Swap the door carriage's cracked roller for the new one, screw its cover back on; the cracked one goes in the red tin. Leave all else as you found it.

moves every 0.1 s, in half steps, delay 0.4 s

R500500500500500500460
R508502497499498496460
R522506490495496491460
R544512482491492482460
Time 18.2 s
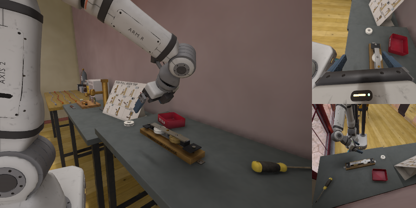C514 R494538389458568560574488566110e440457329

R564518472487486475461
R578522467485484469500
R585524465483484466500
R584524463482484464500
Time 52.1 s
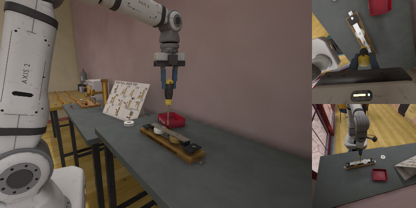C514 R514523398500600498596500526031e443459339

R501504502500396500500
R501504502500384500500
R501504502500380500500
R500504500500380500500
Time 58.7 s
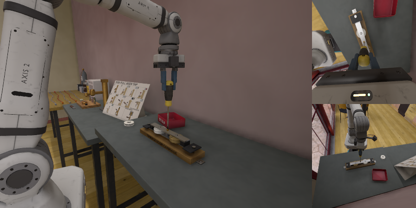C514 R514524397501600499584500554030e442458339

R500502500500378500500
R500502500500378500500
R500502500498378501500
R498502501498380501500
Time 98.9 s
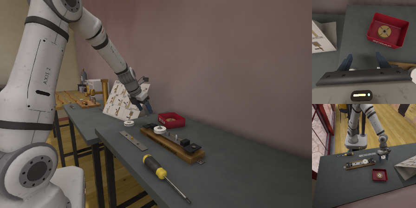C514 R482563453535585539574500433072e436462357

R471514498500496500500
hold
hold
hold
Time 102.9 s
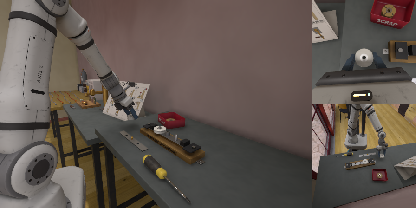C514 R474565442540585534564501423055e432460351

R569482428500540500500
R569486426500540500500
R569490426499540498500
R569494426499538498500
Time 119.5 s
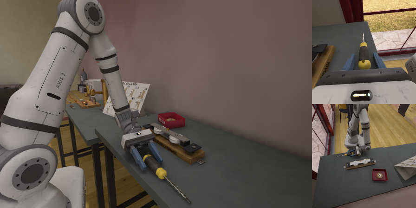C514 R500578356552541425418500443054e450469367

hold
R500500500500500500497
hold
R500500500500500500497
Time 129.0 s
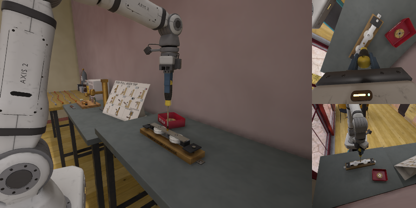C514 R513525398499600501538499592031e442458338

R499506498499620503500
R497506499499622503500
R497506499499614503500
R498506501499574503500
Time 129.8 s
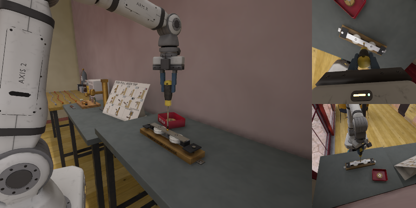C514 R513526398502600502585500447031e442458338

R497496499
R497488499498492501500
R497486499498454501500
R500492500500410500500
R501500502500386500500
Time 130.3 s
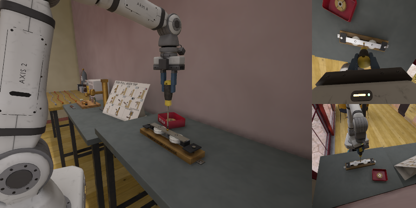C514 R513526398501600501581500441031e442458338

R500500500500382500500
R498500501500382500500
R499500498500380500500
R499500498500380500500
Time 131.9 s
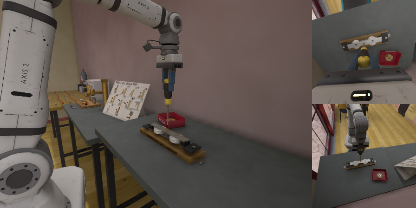C514 R513524397499600499434500575031e443458339

R500500500500380500500
R500500500499382498500
R500500500499384498500
R500500500500394500500
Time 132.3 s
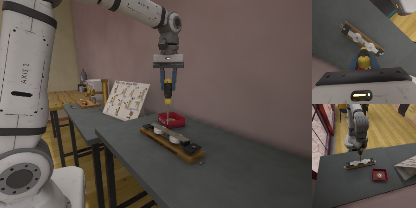C514 R513524397500600499400500501031e442458339

R501498497500412500500
R501498497500448500500
R500498500500478500500
hold
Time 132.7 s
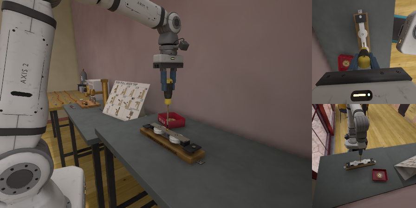C514 R513524398501600499431500428031e442458338

hold
R499500498500500500500
hold
R500500500
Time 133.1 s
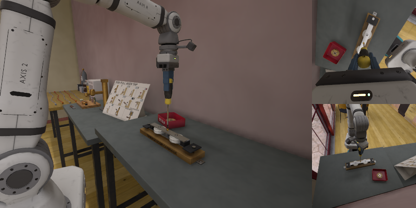C514 R513524397501600499458500409031e442458338

hold
hold
R500502500
R501504502
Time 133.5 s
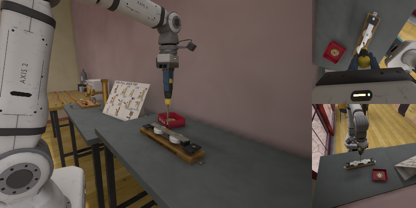C514 R513524397501600499458500409031e442458338

R501510502
R500514500500504500500
R500510500500532500500
R500506500500566500500
R500506500501596502500
R500506500501612502500
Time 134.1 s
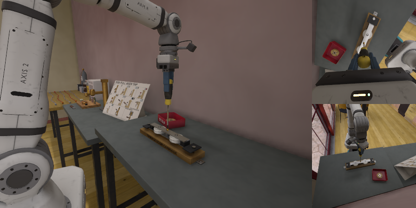C514 R514525398501600499458500409031e442458339

R500506500500618500500
R500506500500620500500
R500506500500620500500
R502506499501622502500
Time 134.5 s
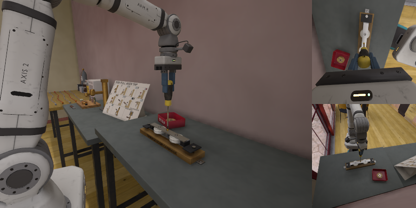C514 R513526398501600499420500440031e442458339

R502506499501622502500
R500506500500622500500
R500506500498620501500
R500506500498620501500
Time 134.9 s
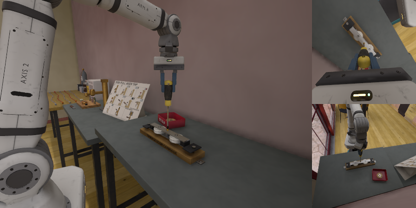C514 R513526398500600499402501518031e443458339

R502506499498622501500
R500506500500622500500
R500506500498620501500
R500506500498620501500
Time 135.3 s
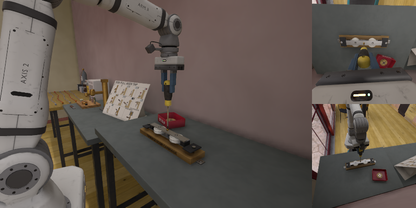C514 R513526398499600500448500585031e443458339

R500506500498622501500
R499506498501622502500
R499506498501622502500
R500506500499620503500
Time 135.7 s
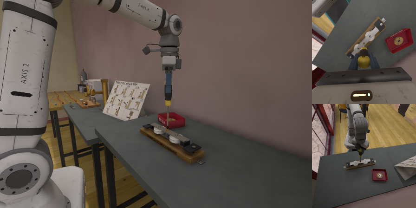C514 R513526398499600500528500596031e443458339

R500506500499620503500
R500506500499620503500
R500506500501622502500
R500506500499614503500
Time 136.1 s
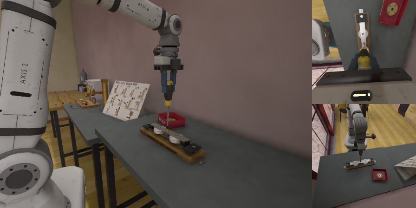C514 R513526398500600502586499552031e442458338

R500506500499574503500
R498506501498532501500
hold
hold
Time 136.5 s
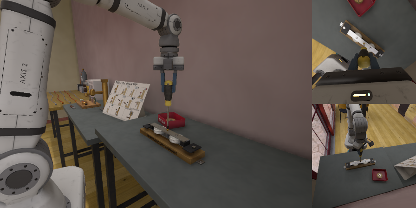C514 R514526398501600502596500471031e442458338

R500506500501500502500
hold
R500506500
R500502500
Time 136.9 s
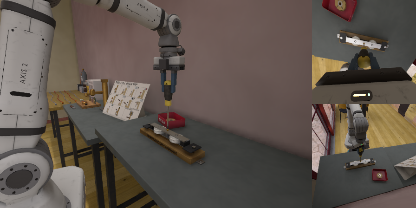C514 R513526398501600501581499442031e442458338

R500494500
R500490500498474501500
R498490501500430500500
R498496501500396500500
R500500500500384500500
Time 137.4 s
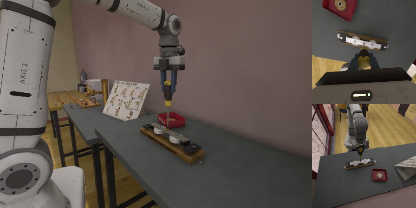C514 R514526398501600501581500442031e442458338

R500500500500382500500
R500500500500380500500
R499498498500380500500
R499500498500380500500
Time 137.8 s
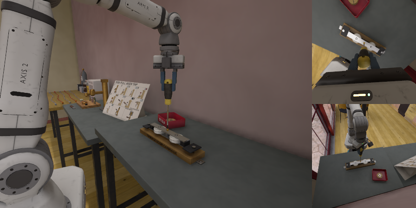C514 R513524398500600501599500489031e442458338

R500500500500380500500
R500500500500380500500
R500498500500380500500
R500500500500382500500
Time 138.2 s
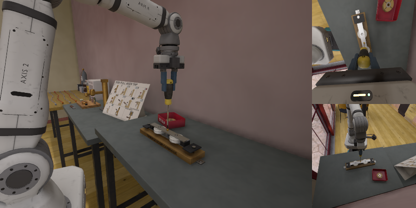C514 R513524398499600501575500566031e443458339

R500500500499382498500
R500500500499380498500
R500498500500380500500
R500500500500380500500
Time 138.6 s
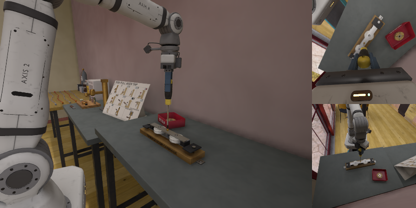C514 R513524398499600500511500599031e443458339

R500500500500380500500
R500500500500380500500
R500498500500380500500
R500500500500380500500
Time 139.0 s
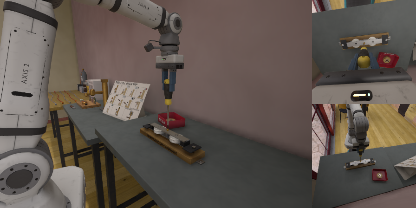C514 R513524398499600499434500575031e443458339

R499500498499380498500
R500500500499382498500
R500498500500388500500
R500498500500400500500
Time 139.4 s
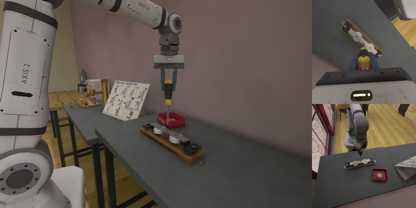C514 R514524398500600499400500490031e443458339

R500500500500428500500
R500500500500464500500
hold
hold
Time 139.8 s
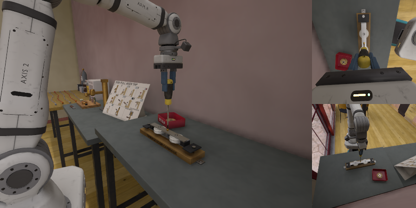C514 R513524398501600499438500422031e442458339

hold
R499508498
R499514498500506500500
R500512500500532500500
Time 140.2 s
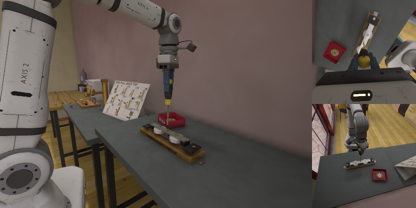C514 R514524398501600499458500409031e442458339

R500508500500566500500
R500508500500594500500
R500506500500612500500
R500506500500620500500
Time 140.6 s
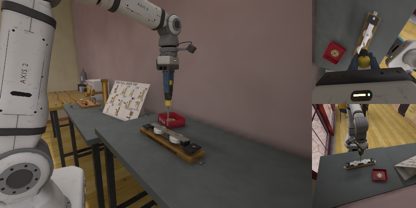C514 R513526397501600500451501413031e442458338

R502506499501620502500
R502506499501620502500
R502506499500622500500
R501506502498622501500
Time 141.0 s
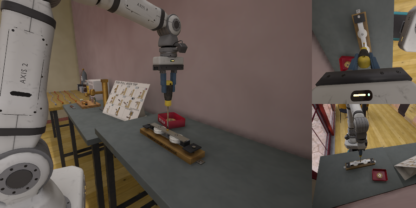C514 R513526398501600499405501468031e442458339

R500506500498620501500
R500506500498620501500
R500506500498622501500
R500506500498622501500
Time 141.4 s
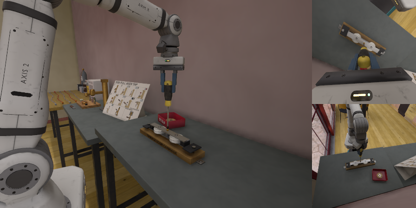C514 R513526398500600500413500548031e443458339

R500506500498620501500
R499506498498620501500
R499506498498622501500
R501506497499622503500
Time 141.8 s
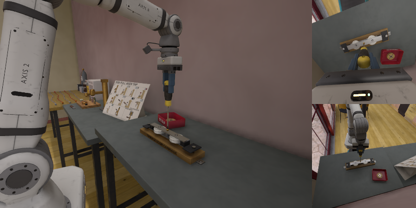C514 R513526398499600500477500597031e443458339

R500506500499620503500
R500506500499620503500
R500506500498622501500
R500506500499622503500
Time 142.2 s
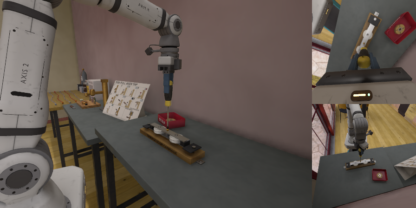C514 R513526398499600501548500588031e443458339

R500506500499620503500
R499506498499620503500
R497506499500614500500
R498506501500576500500
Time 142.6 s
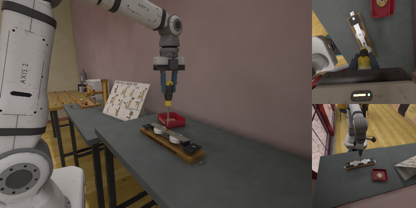C514 R514526398500600501599500512031e442458338

R500506500
R501506502499506503500
R500506500
hold
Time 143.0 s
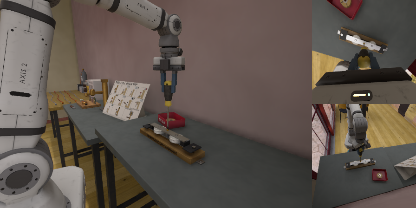C514 R513526398501600502583500444031e442458338

R500502500
R500494500
R500490500498476501500
R498490501500430500500
R498496501500396500500
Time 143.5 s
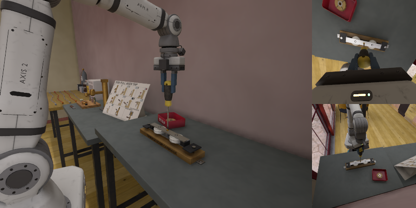C514 R514526398501600501581500441031e442458338

R500500500500382500500
R500500500500380500500
R500500500500380500500
R499500498500382500500
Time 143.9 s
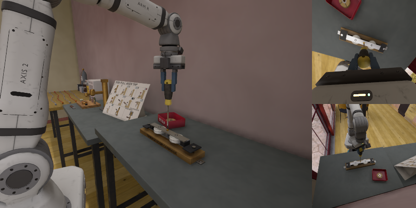C514 R513525398500600501595500469031e442458338

R499500498500382500500
R499498498500380500500
R500498500500380500500
R500500500500380500500
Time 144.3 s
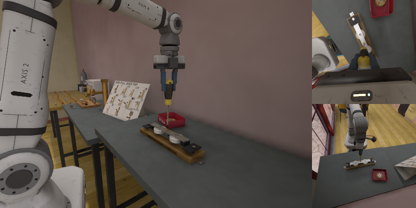C514 R513525398499600501587500549031e443458339

R500500500500380500500
R500500500500380500500
R500500500500380500500
R500500500499380498500
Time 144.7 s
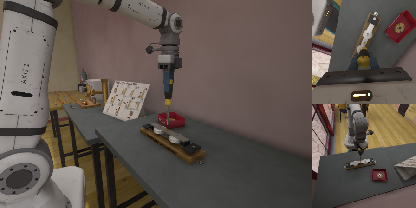C514 R513525398499600500522500598031e443458339

R500500500499380498500
R500498500500382500500
R500498500500382500500
R500500500500380500500
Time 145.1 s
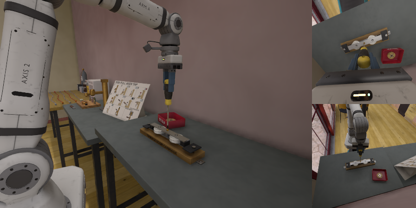C514 R513525398499600499451500587031e443459339

R500500500500380500500
R500500500500380500500
R502500499500380500500
R499498498499388498500
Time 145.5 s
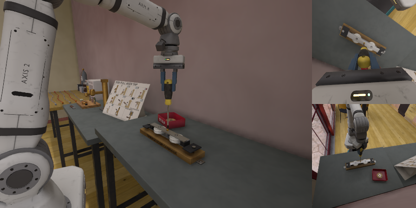C514 R514525398500600499401500512031e443458339

R500498500499400498500
R500500500500428500500
R500500500500464500500
hold
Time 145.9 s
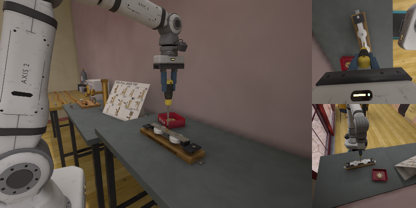C514 R514525398501600499425500434031e442458339

hold
hold
R500508500501500502500
R500516500501504502500
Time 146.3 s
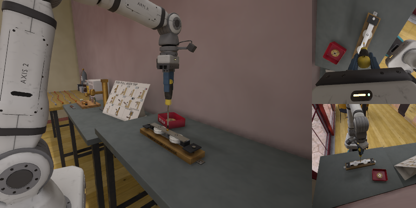C514 R514525398501600499458500409031e442458338

R500514500501532502500
R500508500500566500500
R500508500500594500500
R500506500501610502500
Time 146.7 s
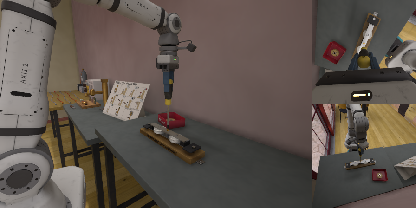C514 R514526398501600500458500409031e442458339

R500506500501620502500
R501506502500622500500
R501506502500622500500
R501506502500620500500
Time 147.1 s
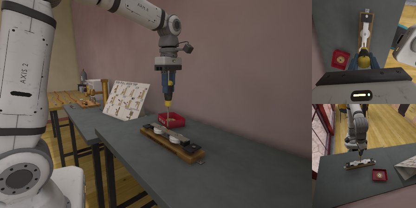C514 R513526397501600500421501439031e442458339

R502506499500620500500
R502506499500620500500
R502506499500622500500
R502506499500622500500
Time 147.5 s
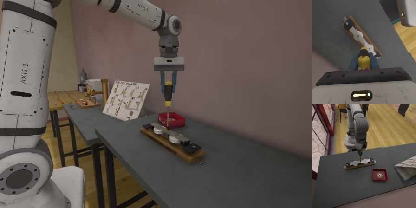C514 R513526397500600499402500519031e443458339

R500506500498622501500
R500506500498620501500
R500506500498620501500
R502506499498622501500
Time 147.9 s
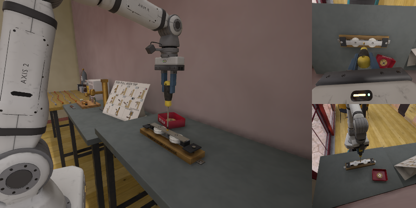C514 R513526398499600500448500585031e443458339

R502506499498622501500
R502506499498622501500
R500506500498620501500
R499506498498620501500
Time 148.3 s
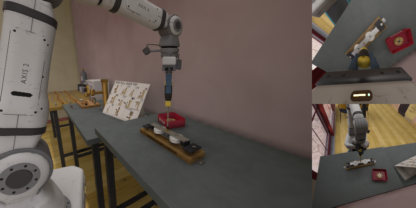C514 R513526398499600501528500596031e443458339

R499506498498620501500
R499506498499622503500
R500508500499622503500
R500508500499614503500
